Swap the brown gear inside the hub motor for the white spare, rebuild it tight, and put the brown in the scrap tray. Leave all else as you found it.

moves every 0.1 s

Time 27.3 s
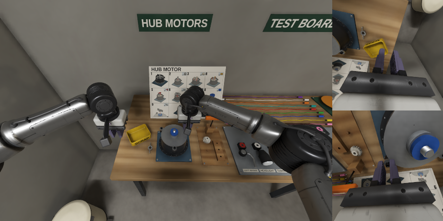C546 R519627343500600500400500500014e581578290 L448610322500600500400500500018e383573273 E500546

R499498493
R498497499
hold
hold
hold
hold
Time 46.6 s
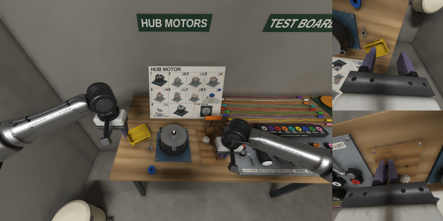C546 R559644317500600500400500500008e620584266 L448610322500600500400500500054e382572273 E500546

R500501500
R500502500
R500505499
R500508499
R500507500
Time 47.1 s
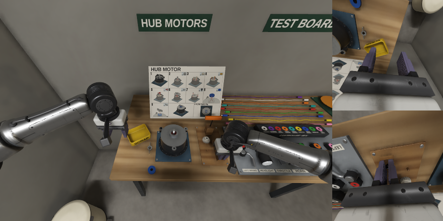C546 R559647317500600500400500500008e620585266 L448610322500600500400500500054e382572273 E500546

R500504500
R500502500
hold
hold
R500501500500500500510
R500501500500500500508
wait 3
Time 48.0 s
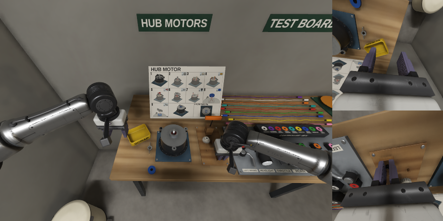C546 R559647317500600500400500500011e620586266 L448610322500600500400500500054e382572273 E500546

hold
R499494500
R498484501
R492475504
R481470509
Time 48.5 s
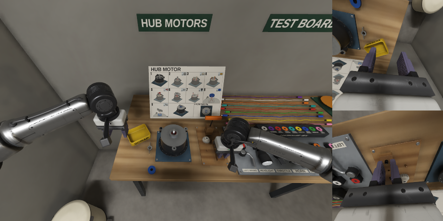C546 R558643317500600500400500500016e620583267 L448610322500600500400500500054e382572273 E500546

R469471514
R461476517e470488526
R457480518
R457482518
R457482518
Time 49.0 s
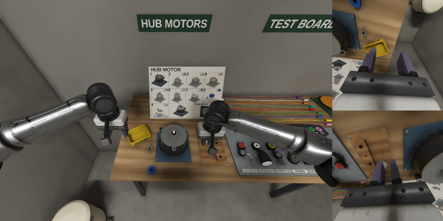C546 R536629326500600500400500500016e603578280 L448610322500600500400500500054e382572273 E500546

R457481518
R457481518
R457481519
R458482519
R457484518
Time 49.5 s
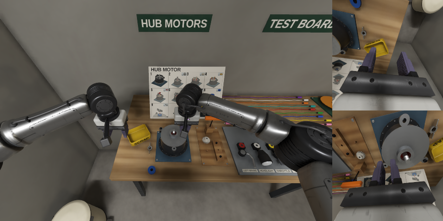C546 R513618336500600500400500500016e579573290 L448610322500600500400500500054e382572273 E500546

R456488518
R456495519
R461505517
R471518512
R483526508
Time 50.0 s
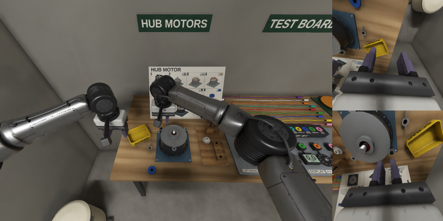C546 R491618345500600500400500500016e554573293 L448610322500600500400500500054e383572273 E500546

R493526504
R498519501
R500513500
R500507500
hold
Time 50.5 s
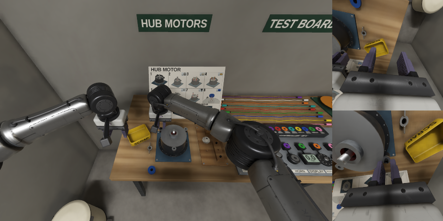C546 R489627346500600500400500500016e550578293 L448610322500600500400500500054e382572273 E500546

hold
hold
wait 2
R504500501500500500497
R507500498
R505500483
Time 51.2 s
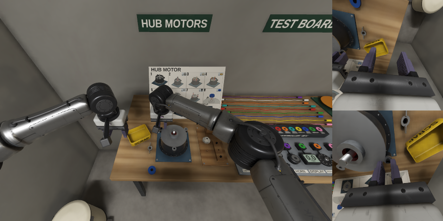C546 R490628345499600501400499500016e552578293 L448610322500600500400500500054e383573273 E500546

R502500469
R498501474
R492501492
R492501517
R496500532
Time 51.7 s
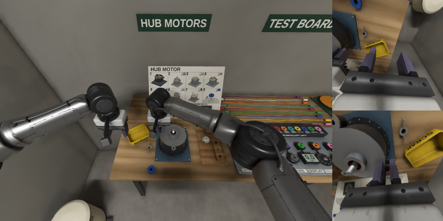C546 R488628342501600500400501500015e554578293 L448610322500600500400500500054e382572273 E500546

R503499525
R509499507
R508500483
R503500468
R497501474
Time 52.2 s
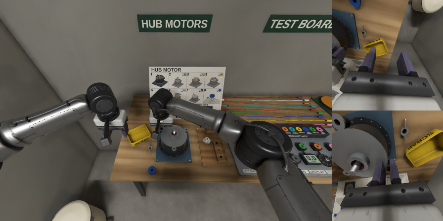C546 R490627340500600501400500500014e557578293 L448610322500600500400500500054e383573273 E500546

R492501492
R492500516
R497499533
R503499525
R508499507
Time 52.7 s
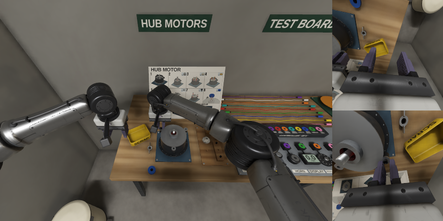C546 R489628346500600500400500500013e550578293 L448610322500600500400500500054e383572273 E500546

R509500483
R504501468
R497501475
R492501493
R492500517
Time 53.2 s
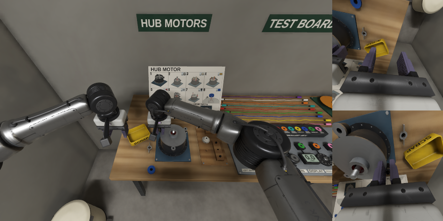C546 R488628339501600500400501500015e556578293 L448610322500600500400500500054e382572273 E500546

R497500532
R503499525
R508499507
R509500483
R504501468
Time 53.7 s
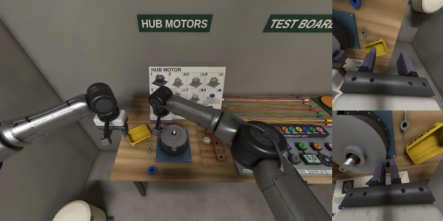C546 R490627342500600501400500500015e554578293 L447610322500600500400500500054e383573273 E500546

R497501474
R492501492
R492500517
R497499533
R503499525
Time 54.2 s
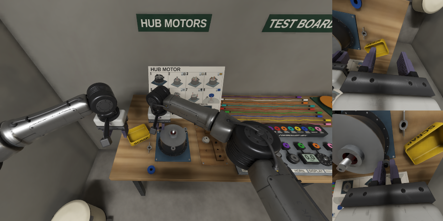C546 R488628346501600500400501500014e551578293 L448610322500600500400500500054e382572273 E500546

R508499507
R509500483
R504501468
R497501476
R492500495
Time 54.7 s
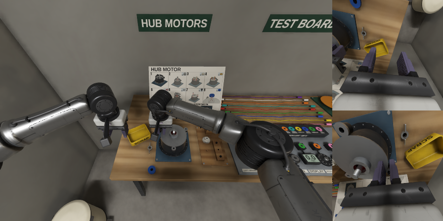C546 R489628338500600500400500500013e557578293 L448610322500600500400500500054e382572273 E500546

R491500517
R497500532
R503500523
R509499506
R509500492
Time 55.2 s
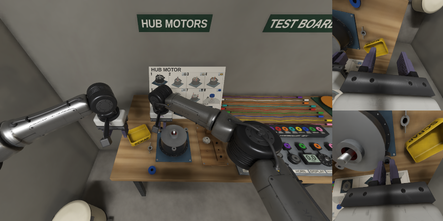C546 R490628346500600500400500500015e551578293 L448610322500600500400500500054e383572273 E500546

R504500485
R501499489
R498497496
R497497499
hold
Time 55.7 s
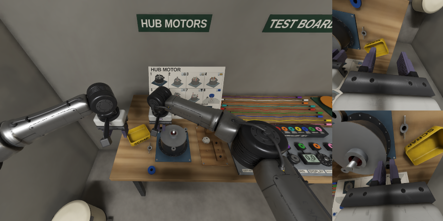C546 R489627342500600500400500500013e554578293 L448610322500600500400500500054e382572273 E500546

hold
hold
hold
R500500501500500500487
hold
R500500500
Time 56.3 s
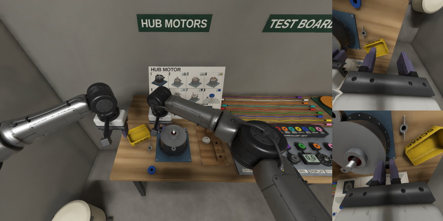C546 R489627342500600500400500500013e554578293 L448610322500600500400500500054e382572273 E500546

hold
hold
hold
R500499500
R500497500
R500497500500490500500
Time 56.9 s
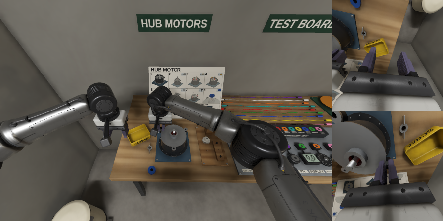C546 R489626342500600500400500500009e554577293 L448610322500600500400500500054e382572273 E500546

R500498500500473500500
R500499500500461500500
R500499500500457500500
R501494500500467500500
R502483500500485500500
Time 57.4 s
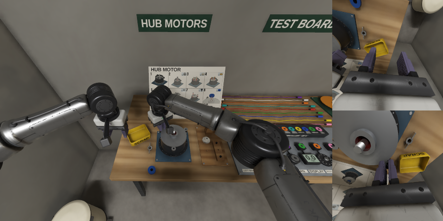C546 R489625342500600500419500442009e554576293 L448610322500600500400500500054e382572273 E500546

R508475498500498500500
R517474496500504500500
R529481493500508500500 L506501501
R541494490499511500500 L517502503
R548506488499513500500 L531503506e523499515
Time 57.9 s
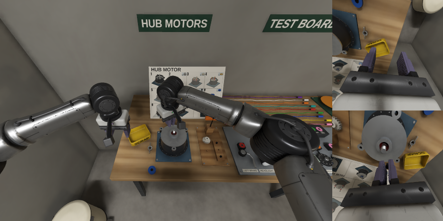C546 R501614339500600500415500448009e568571292 L451610323500600500400500500054e385573275 E500546

R549514488500513500500 L542504508e532497519
R547519489500513500500 L548505509
R546521489499513500500 L550505509
R546521489499513500500 L550505509
R546521489500512500500 L550505510
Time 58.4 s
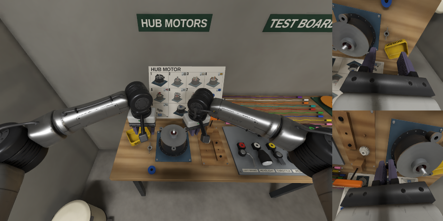C546 R527624333500600500404500471009e593576285 L476613328500600500400500500054e406573286 E500546

R546522488500512500500 L550506510
R546522488500513500500 L550506509e549500511
R545522489500512500500 L545511508e545500507
R544521490500512500500 L535518507e536506504
R535522492500510500500e523505481 L521523504e523513502
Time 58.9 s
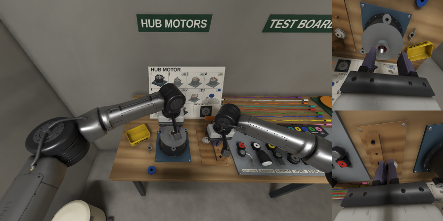C546 R550635328500600500400500492009e613582273 L500617333500600500400500500054e431575291 E500546

R520521494500506500500 L509523501e509512500
R508517497 L502519501e504511500
R502512500 L499512501e501508500
R501506501 L499506500
hold
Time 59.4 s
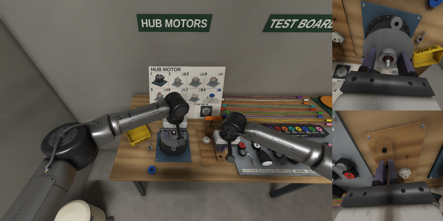C546 R559644326500600500400500500009e616584270 L504627334500600500400500500054e434580291 E500546

hold
L500500500
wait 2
L500500500500500500460
L500500500500500500460
L500500500500500500460
hold
L500500500500500500460
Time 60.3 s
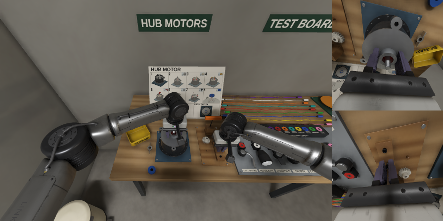C546 R559644326500600500400500499009e616584270 L504627334500600500400500500040e433580291 E500546

L500500500500500500460
hold
hold
R500501500 L500494500
R500502500 L500484500
R499504501 L500474501
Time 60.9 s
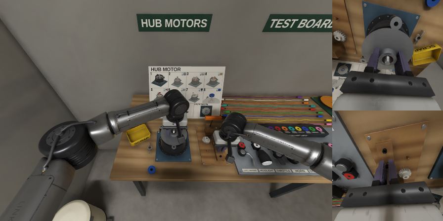C546 R559645326500600500400500499009e616584270 L504623334500600500400500500039e433578291 E500546

R499507501 L500467501
R500508500 L496467498500499500500
R500506500 L490473495500497501500
R500503500 L480485491500494500500e479490499
R500501500 L469499488500490500500e464499496
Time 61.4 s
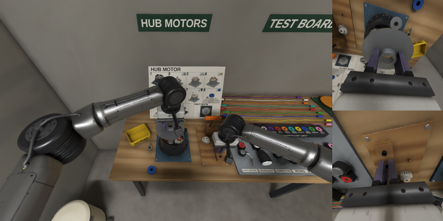C546 R559647326500600500400500499009e616586270 L497610331500600501400500493039e428571291 E500546

L461511485499488500500e456506493
L459518483499487500500
L459523482499487500500
L460523482500488500500
L460524483500488500500
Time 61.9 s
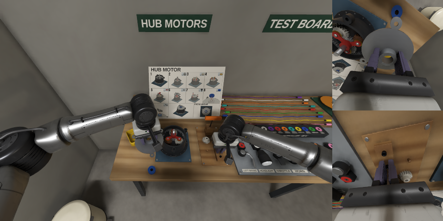C546 R558648326500600500400500499009e616586270 L477620322500600500404500471039e404577285 E500546

L460525484500488500500
L463529485499489500500
L468534486499490501500e472515483
L477537490500492500500e480515486
L486539495500496500500e490517491
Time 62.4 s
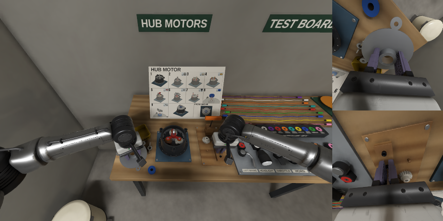C546 R558648326500600500400500499009e616586270 L459637314500600500412500453039e387585276 E500546

L494535498e498516496
L499528499500499500500
L500518500
L500511500
L500505501
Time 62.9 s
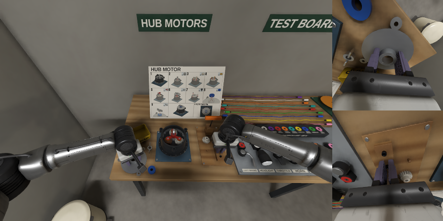C546 R558648326500600500400500499009e616586270 L457651313500600500413500451039e387592274 E500546

hold
L500500500
hold
hold
R500501500500500500519 L500500500500500500510
L500500500500500500507
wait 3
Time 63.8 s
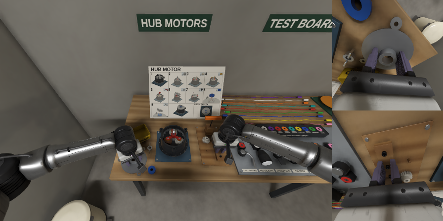C546 R559648326500600500400500499016e616586270 L457651313500600500413500451045e387592274 E500546

hold
hold
hold
R500495500 L500494500
R500485500 L500482500
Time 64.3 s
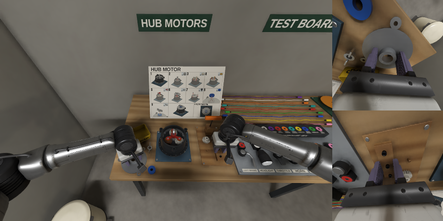C546 R558646326500600500400500499028e616585270 L457649313500600500413500451046e387592274 E500546

R500473500 L505469502500502500500
R500464499 L513460506500504500500
R500457498 L523458510500507500500e519477515
R500454496 L533462514500510500500
R499455495 L539467516500512500500
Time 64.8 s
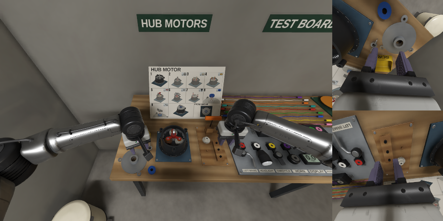C546 R558624324500600501400500500028e618577269 L469629319500600500407500463046e394582280 E500546

R499458494 L542471517500513500500
R500465495 L543474518500513500500
R500474496 L543475518500513500500
R500485498 L544480518500514500500
R499494499 L544488518500514500500e549489510
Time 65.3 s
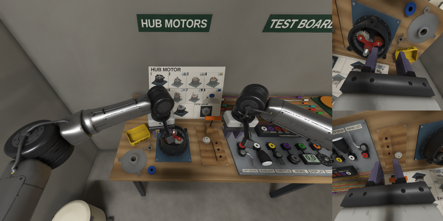C546 R558610322500600500400500500028e619570268 L493616329500600499401500488046e418575289 E500546

L539502516501512500500
L528517512501509500500
L516527507500505500500
L506529503
L501523501
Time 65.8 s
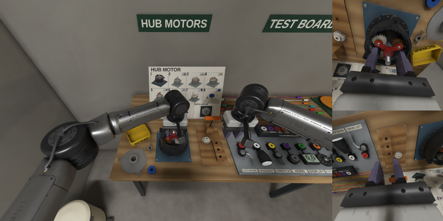C546 R558610322500600500400500499028e619570268 L504626334500600499400500500046e434579291 E500546

L499515500501500500500
L499507500
hold
hold
L500500500
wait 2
L500500500500500500460
L500500500500500500460
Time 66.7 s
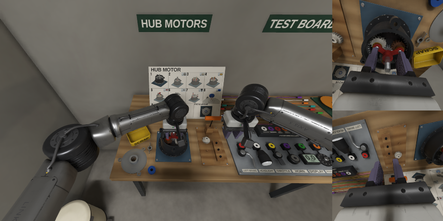C546 R558610322500600500400500499028e619570268 L504629334500600500400500500046e434581291 E500546

L500500500500500500460
L500500500500500500460
L500500500500500500467
hold
hold
hold
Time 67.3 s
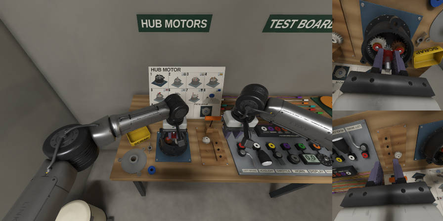C546 R558610322500600500400500500028e619570268 L504629334500600500400500500023e434581291 E500546

L500493500
L500482500
L500472501
L500466500e500479501
L499469495
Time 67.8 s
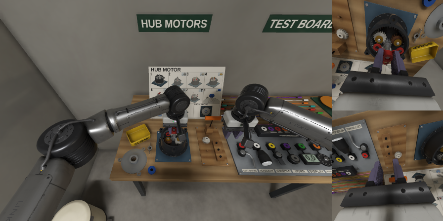C546 R558610322500600500400500499028e619570268 L504618333500600500400500500023e433575291 E500546

L496479488
L492494477
L489510466
L486522459
L486528457e471515495
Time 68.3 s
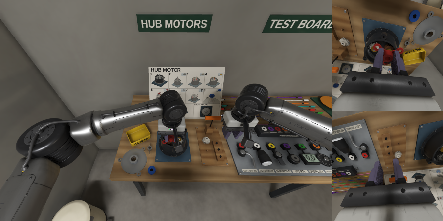C546 R558610322500600500400500499028e619570268 L499617319500600501400500500023e423576290 E500546

L487533460e477517495
L489539466e480522494
L491545473e488525495
L495548482
L497545490
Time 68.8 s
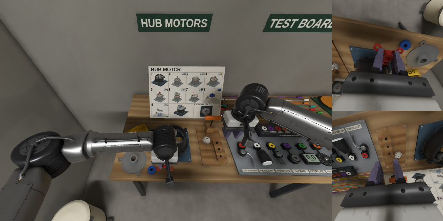C546 R558610322500600500400500500028e619570268 L494639302500600500400500500023e414587287 E500546

L499535497
L500523500
L500513501
L500507500
hold
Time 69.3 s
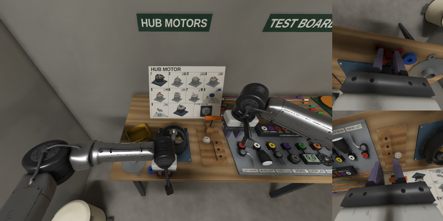C546 R558609322500600500400500500028e619570268 L494651302500600500400500500023e414594286 E500546

hold
L500500500500500500510
L500500500500500500507
hold
hold
L500498500
